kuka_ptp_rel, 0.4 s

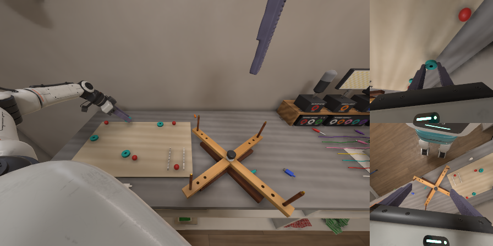R joints 149 1 -110 62 150 -105 58, 372 7 474, 0 0 -100, 0 100 0, 128. L joints 73 90 -92 59 127 -57 -63, 422 684 62, 47 -15 -87, 31 95 1, 38. Torso joints 349. Base. Head 36 40. Camera 139 49 528, 62 44 -64, 58 -81 0

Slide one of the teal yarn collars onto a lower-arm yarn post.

L: PTP_REL {A1 1.76, A2 -1.84, A3 4.57, A4 14.14, A5 -14.27, A6 2.88, A7 20.47}
L: GRIP(1.2)
